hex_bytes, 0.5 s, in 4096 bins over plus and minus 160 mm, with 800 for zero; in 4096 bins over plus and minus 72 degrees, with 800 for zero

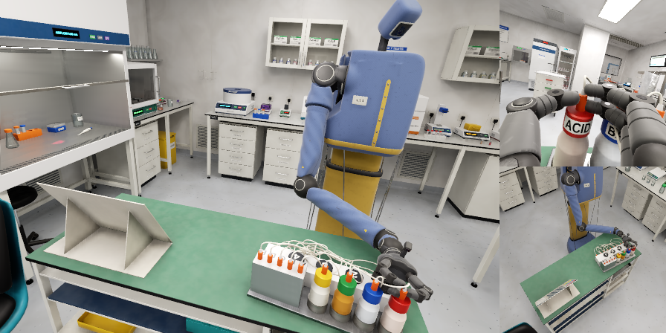R 442 550 523, -37 -18 -91, -91 -15 40, 6, tips 0 -16 158, 15 11 159, -15 13 160. Base. Camera 718, 2 38 92, 100 -6 0

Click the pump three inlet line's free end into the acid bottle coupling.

8068077C2800800800D568006E287680093C85A80093385E800800800
